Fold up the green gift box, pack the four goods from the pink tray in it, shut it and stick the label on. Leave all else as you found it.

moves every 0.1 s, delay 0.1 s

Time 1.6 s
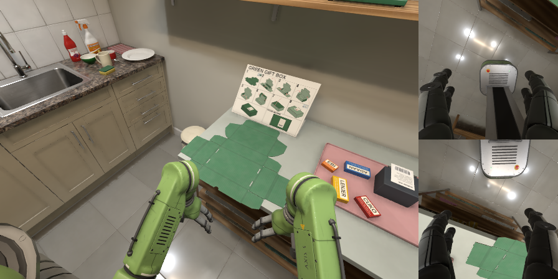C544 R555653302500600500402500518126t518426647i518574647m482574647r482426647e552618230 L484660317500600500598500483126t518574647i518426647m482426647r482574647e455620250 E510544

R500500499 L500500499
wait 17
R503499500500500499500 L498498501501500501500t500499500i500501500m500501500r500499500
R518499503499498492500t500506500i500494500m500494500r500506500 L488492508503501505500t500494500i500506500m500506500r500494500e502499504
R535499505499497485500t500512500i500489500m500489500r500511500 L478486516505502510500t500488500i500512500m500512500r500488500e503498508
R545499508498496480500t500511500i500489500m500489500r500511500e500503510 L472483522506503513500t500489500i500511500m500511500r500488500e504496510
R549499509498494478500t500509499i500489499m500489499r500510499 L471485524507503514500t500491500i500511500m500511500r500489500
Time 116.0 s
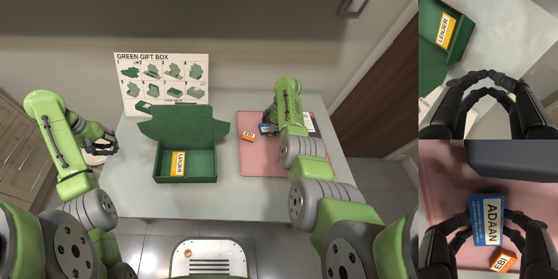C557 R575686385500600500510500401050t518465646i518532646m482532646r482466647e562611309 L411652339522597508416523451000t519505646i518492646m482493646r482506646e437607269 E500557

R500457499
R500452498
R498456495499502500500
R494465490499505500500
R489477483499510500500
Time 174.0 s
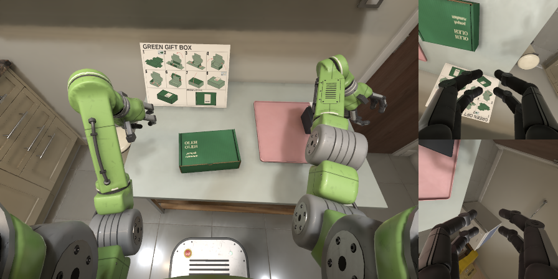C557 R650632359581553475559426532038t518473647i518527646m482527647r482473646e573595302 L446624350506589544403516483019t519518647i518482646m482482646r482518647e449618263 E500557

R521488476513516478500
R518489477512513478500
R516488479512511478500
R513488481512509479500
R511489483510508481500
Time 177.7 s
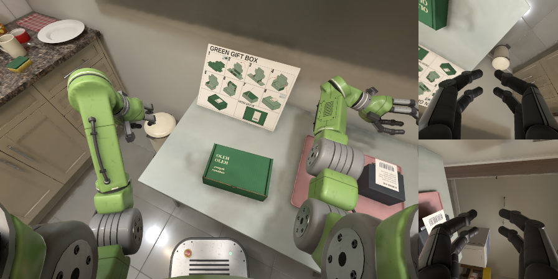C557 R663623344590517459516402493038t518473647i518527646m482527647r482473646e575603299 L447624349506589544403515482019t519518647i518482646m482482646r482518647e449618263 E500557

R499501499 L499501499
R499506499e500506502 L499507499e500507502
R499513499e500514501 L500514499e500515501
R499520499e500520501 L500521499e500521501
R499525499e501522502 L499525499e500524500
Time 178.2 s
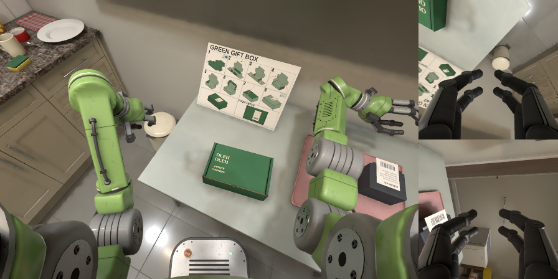C557 R663623344590517459516402493038t518473647i518527646m482527647r482473646e575604300 L447624350506589544403515482019t519518647i518482646m482482646r482518647e449619263 E500557

R499527499e501524502 L499527499e500526499
R500523499e500524501 L499524499e500524501
R500521499e500523501 L499522499e500523501
R499522498e500522501 L499523499e500523501
R499522499e500522501 L499523499e500523501
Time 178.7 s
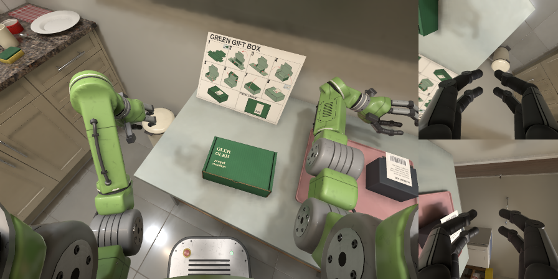C557 R663624344590517459516402493038t518473647i518527646m482527647r482473646e575605300 L446625350506589544403515482019t519518647i518482646m482482646r482518647e449620263 E500557

R499520499e500522501 L500521499e500522502
R499521499e500522501 L500521499e500522501
R499521499e500522501 L499521499e500522501
R499519499e500521501 L499520499e500521501
R500515499e500520501 L499517499e500519502
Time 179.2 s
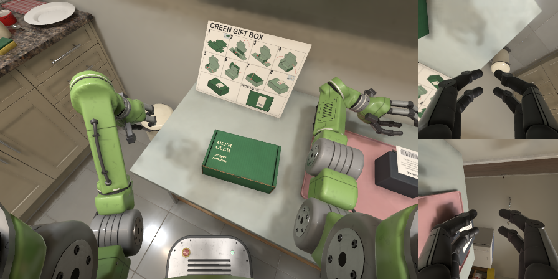C557 R663624344590517459516402493038t518473647i518527646m482527647r482473646e575605300 L446625350506589544403515482019t519518647i518482646m482482646r482518647e449620263 E500557

R500510499e500515501 L500510499e500513503
hold
R499499498
L499500498
hold
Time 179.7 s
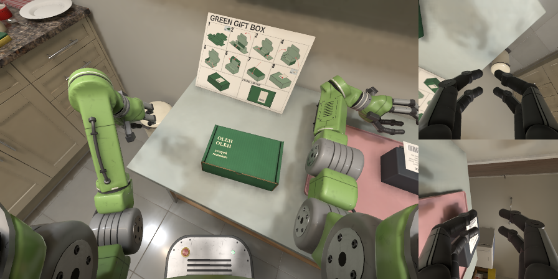C557 R663623344590517459516402493038t518473647i518527646m482527647r482473646e575604300 L447624350506589544403515482019t519518647i518482646m482482646r482518647e449618263 E500557

hold
E494499
E474495
E445489
E421484
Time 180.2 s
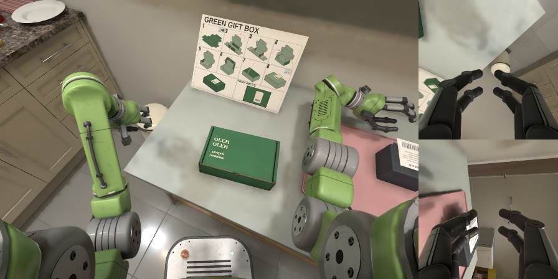C557 R657623352592517464516402493038t518473647i518527646m482527647r482473646e572604303 L441624346504589545404515477019t519518647i518482646m482482646r482518647e448618261 E497557

E416483
E434487
hold
hold
hold
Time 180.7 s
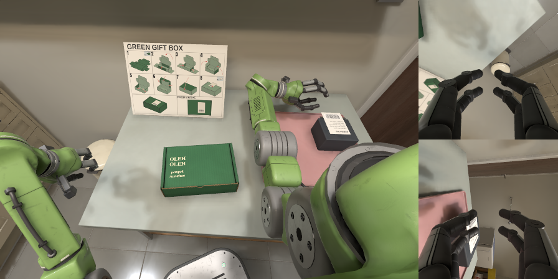C553 R607624397598517497517402499038t518473647i518527646m482527647r482473646e544605322 L406626318489589543417515446019t519518647i518482646m482482646r482518647e442619240 E477553

hold
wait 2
R500502499
R501514499
R502528499
R503536499
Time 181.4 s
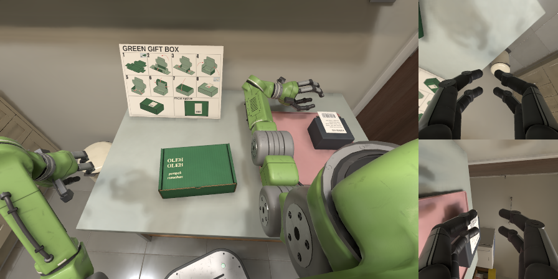C553 R607629398598517497517402499038t518473647i518527646m482527647r482473646e543606323 L405626318488589543418516446019t519518647i518482646m482482646r482518647e442620240 E477553

R503535499e501510506
R502522499
hold
hold
hold
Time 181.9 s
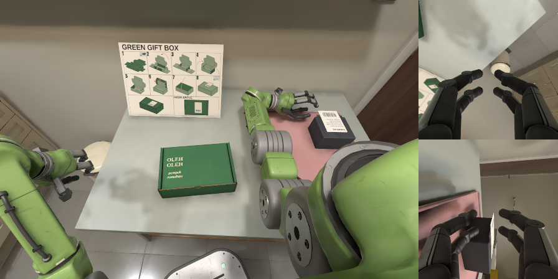C553 R607639398598517497517401499038t518473647i518527646m482527647r482473646e544608324 L405624317488589543418516446019t519518647i518482646m482482646r482518647e441619240 E477553

R508499497t500503500i500498500m500497500r500502500
R517499495t500505500i500496500m500495500r500504500
R521499494t500505500r500504500
R521499494t500505500i500496500m500495500r500504500
R520499495t500505500i500496500m500495500r500504500
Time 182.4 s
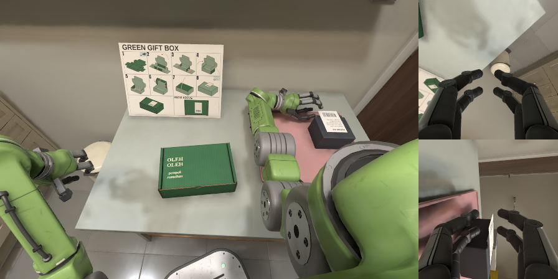C553 R614639396598517497517402499029t518478647i518524646m482523647r482477646e547609323 L405624318488589543418515446019t519518647i518482646m482482646r482518647e441619240 E477553

R518499495t500505500i500496500m500495500r500504500
R514499496t500505500i500496500m500495500r500504500
R510499497t500505500i500496500m500495500r500504500
R506498497t500505500i500496500m500495500r500504500
Rt500505500i500496500m500495500r500504500
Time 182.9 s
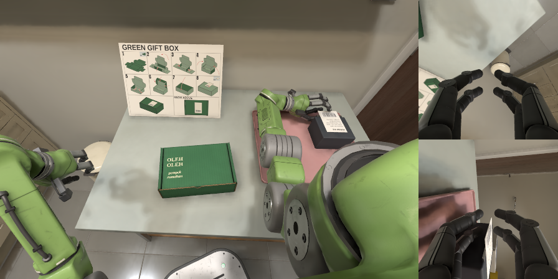C553 R622639395598517497517402499016t518486647i518518646m482515647r482483646e550610322 L405624318488589543418515446019t519518647i518482646m482482646r482518647e441619240 E477553

R499499499t500505500i500496500m500495500r500504500
Rt500505500i500496500m500495500r500504500
Rt500505500i500496500m500495500r500504500
Rt500505500i500496500m500495500r500504500
Rt500503500i500496500m500495500r500504500
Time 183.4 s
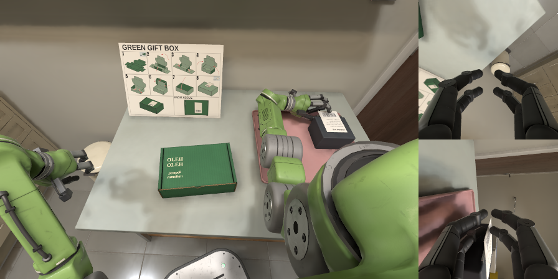C553 R622639395598517497517402499002t518494647i518512646m482508647r482488646e550610322 L405624318488589543418515446019t519518647i518482646m482482646r482518647e441619240 E477553

Ri500496500m500499500r500504500
Ri500496500r500505500
Ri500495500r500505500
Ri500495500
Rt500505498i500495497m500492497r500505497
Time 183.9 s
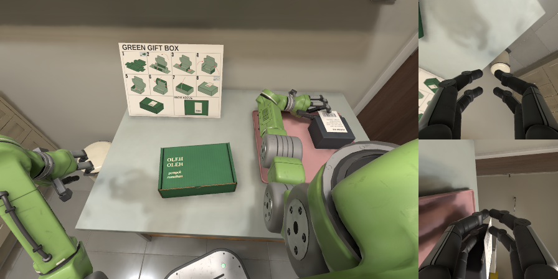C553 R622639395598517497517402499000t518495647i518508647m482508647r482493647e550610322 L405624318488589543418515446019t519518647i518482646m482482646r482518647e441619240 E477553

R500497498t500505498m500492497r500504497
R500493498i500496497
R499487499r500504498
R497482499
R494477500
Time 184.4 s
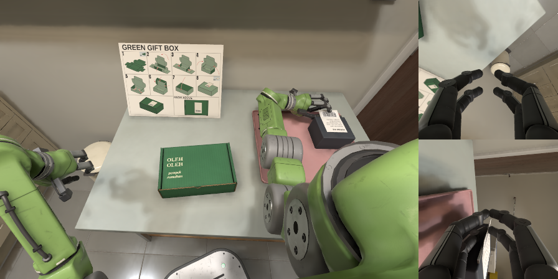C553 R622636394598517497517402499000t518496647i518509646m482505647r482493646e550609321 L405624318488589543418515446019t519518647i518482646m482482646r482518647e441619240 E477553

R490472501
R487468501
R485467501
R486468501t500503498i500496498
R491480500
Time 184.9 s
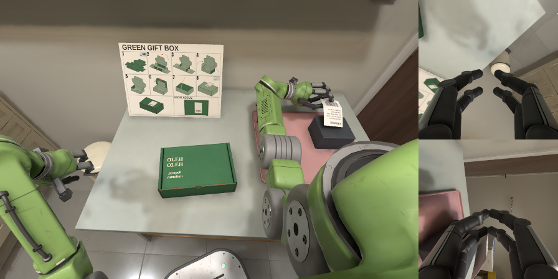C553 R616621396598517498517402499000t518496647i518509646m482505647r482493646e547606320 L405624318488589543418515446019t519518647i518482646m482482646r482518647e441619240 E477553

R497491499
hold
R500499499t500502499
hold
hold
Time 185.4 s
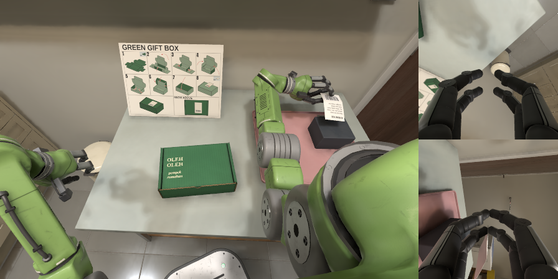C553 R615618396598517497517402499000t518496646i518509646m482505647r482493646e547606320 L405624318488589543418515446019t519518647i518482646m482482646r482518647e441619240 E477553

Rm500495498e500499501 Le500498500
R500495499e500496501 L499496499e500495500
R500489499e500489501 L500489499e500489501
R500482499e500484500 L500482499e499483501
R499476498e500480500 L500476499e499478502
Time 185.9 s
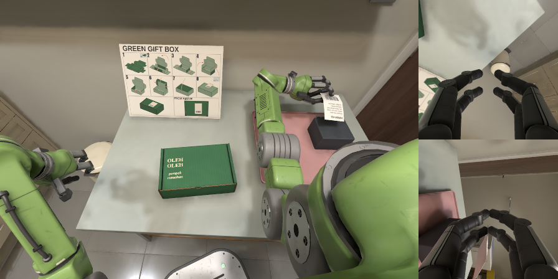C553 R615618396598517497517402499000t518496646i518509646m482506647r482493646e547605320 L405624318488589543418515446019t519518647i518482646m482482646r482518647e441617240 E477553

R499474498e500478500 L500475499e499477502
R499474499e500477501 L500475499e499476502
R500477499e500478501 L499478498e499478501
R500478499e500478501 L499478498e499479501
R500478498e500478500 L500479499e500479501
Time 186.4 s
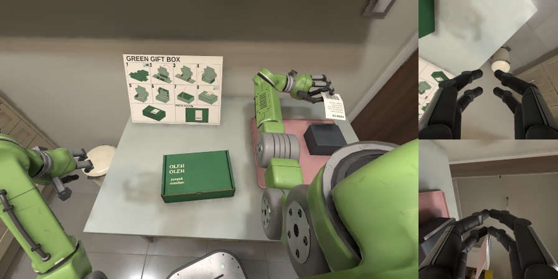C553 R615617396598517497517402499000t518496646i518509646m482506647r482493646e547605320 L405623318488589543418516446019t519518647i518482646m482482646r482518647e441617240 E477553

R500478498e500478500 L500479499e500479501
R500478498e500478501 L500478498e500478501
R500478499e500478501 L499477498e499478501
R499477499e500478501 L499478499e499479501
R499478499e500479501 L500480499e500480501
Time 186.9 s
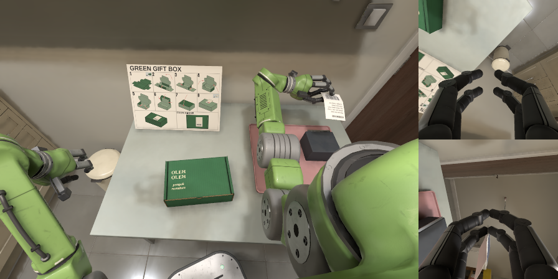C553 R615617396598517497517402499000t518496646i518509646m482506647r482493646e547605320 L405623318488589543418515446019t519518647i518482646m482482646r482518647e441617240 E477553

R499480499e500480500 L500482499e500481500
R500486498i500497499r500504498e500482500 L500486498e501485499
R500493498m500496498e500488500 Le500491500
hold
hold
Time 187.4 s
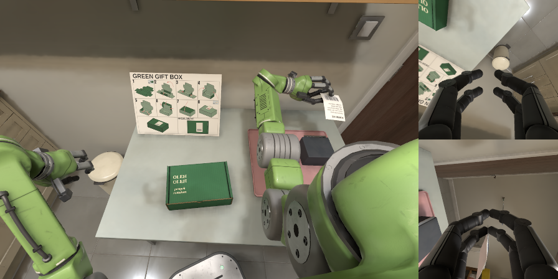C553 R615618396598517497517402499000t518496646i518509646m482505647r482493646e547606320 L405625318488589543418515446019t519518647i518482646m482482646r482518647e441619239 E477553

hold
hold
hold
hold
hold
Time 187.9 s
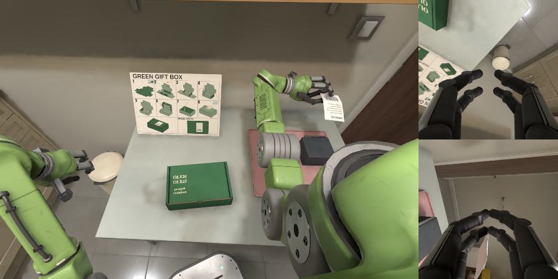C553 R615618396598517497517402499000t518496646i518509646m482506646r482493646e547606320 L405625317488589543418515446019t519518647i518482646m482482646r482518647e441619239 E477553

B499500499
B499500497
B497500494
L500499499 B496501491
B495501489
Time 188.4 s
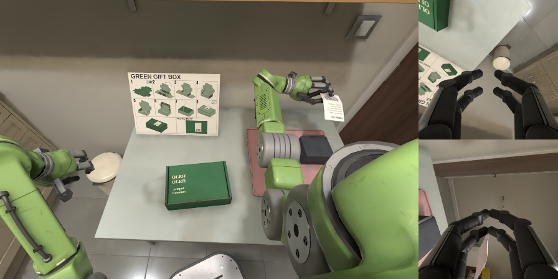C553 R615618396598517497517402499000t518496646i518509646m482506646r482493646e547606320 L405625317488589543418515446019t519518647i518482646m482482646r482518647e442619239 E477553

B495501487
B493500486
B493501484
B492501483
B492501482
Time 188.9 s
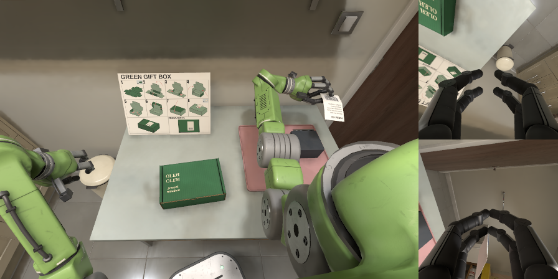C553 R615618396598517497517402499000t518496646i518509646m482506646r482493646e547606320 L405625318488589543418515446019t519518647i518482646m482482646r482518647e441619239 E477553

B492501482
B493501483
B493501484
B493501485
B494501486
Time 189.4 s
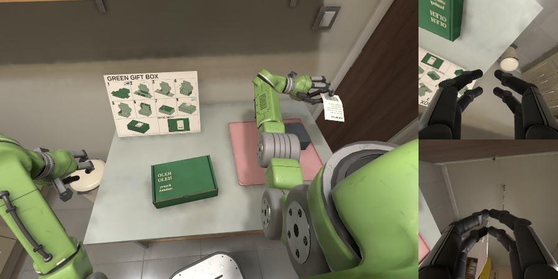C553 R615618396598517497517402499000t518496646i518509646m482506646r482493646e546606321 L405625318488589543418515446019t519518647i518482646m482482646r482518647e441619240 E477553

B495500488
B495500490
B496500492
B498500495
hold
